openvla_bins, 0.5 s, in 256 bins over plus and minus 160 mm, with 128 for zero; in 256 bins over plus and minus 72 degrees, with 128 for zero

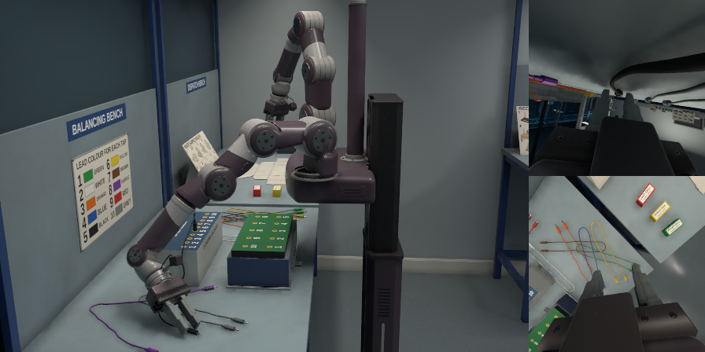R 31 -175 2214, -17 90 39, 66 -19 72, 50. L -182 359 1364, 60 67 -44, 71 -17 69, 26. Base. Camera 696, -2 -97 -24

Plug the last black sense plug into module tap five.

128 128 128 128 128 128 135 129 130 129 128 128 128 71 128 128 128
